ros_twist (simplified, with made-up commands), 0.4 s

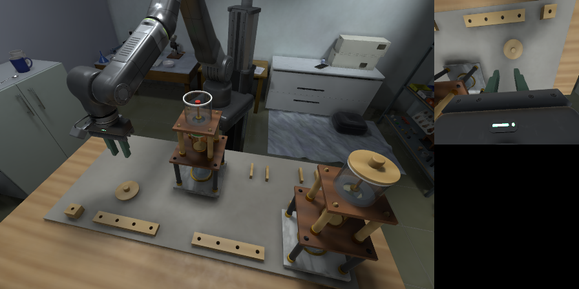R 639 30 214, 0 0 -100, 39 -92 0, 32. Base. Camera 837 521 655, -62 -41 -67, -57 82 2

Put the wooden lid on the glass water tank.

twist: {linear: {x: 0.053, y: -0.044, z: -0.222}, angular: {x: 0.00, y: 0.00, z: 0.00}}
gripper: {position: 0.032}
cmd_vel: {linear: {x: 0.000, y: 0.000}, angular: {z: 0.000}}
